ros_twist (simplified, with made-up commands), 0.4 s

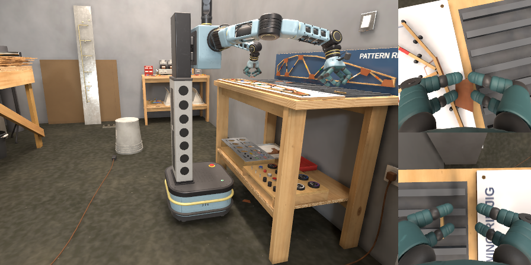R 500 -572 888, -1 -36 -93, -100 1 1, 33, tips 19 -24 110, 19 25 110, -19 25 110, -19 -25 109. L 470 237 890, 10 40 -91, 97 -23 1, 7, tips 19 12 106, 19 -11 105, -19 -18 109, -19 18 109. Base. Camera -357 -1500 998, 23 93 -28, 97 -24 0

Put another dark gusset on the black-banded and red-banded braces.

right_twist: {linear: {x: 0.083, y: 0.018, z: -0.013}, angular: {x: 0.03, y: 0.01, z: 0.00}}
right_gripper: {position: 0.033}
right_thumb: {thumb_x: 0.000, thumb_y: 0.000, thumb_z: 0.000}
right_index: {index_x: 0.000, index_y: 0.000, index_z: 0.000}
right_middle: {middle_x: 0.000, middle_y: 0.000, middle_z: 0.000}
right_ring: {ring_x: 0.000, ring_y: 0.000, ring_z: 0.000}
left_twist: {linear: {x: -0.109, y: 0.072, z: -0.006}, angular: {x: 0.01, y: 0.00, z: 0.65}}
left_gripper: {position: 0.007}
left_thumb: {thumb_x: 0.000, thumb_y: 0.000, thumb_z: 0.000}
left_index: {index_x: 0.000, index_y: 0.000, index_z: 0.000}
left_middle: {middle_x: 0.000, middle_y: 0.000, middle_z: 0.000}
left_ring: {ring_x: 0.000, ring_y: 0.000, ring_z: 0.000}
cmd_vel: {linear: {x: 0.000, y: 0.000}, angular: {z: 0.000}}
